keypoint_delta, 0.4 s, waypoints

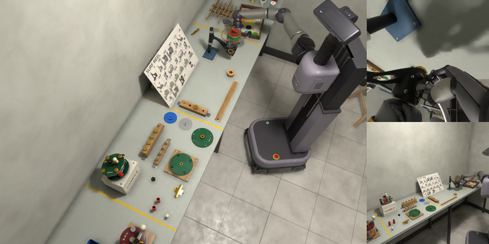R 330 1402 1382, -21 -15 -97, 22 96 -20, 15, tips 15 25 104, 21 52 105, 4 53 105, -8 36 47. Base. Camera 1515, 0 87 50, 100 0 0

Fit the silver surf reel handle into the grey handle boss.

R493498481503515497496486503t505541474i496478490m500480490r500500500 B500500500
